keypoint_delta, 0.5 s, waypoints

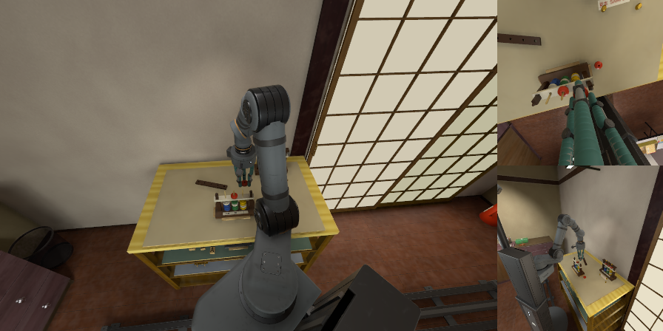R -19 645 548, 1 100 1, 84 -1 55, 32. Base. Camera 866, 0 70 71, 100 0 0

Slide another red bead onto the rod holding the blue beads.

R411500475524499515473500482 B500500500
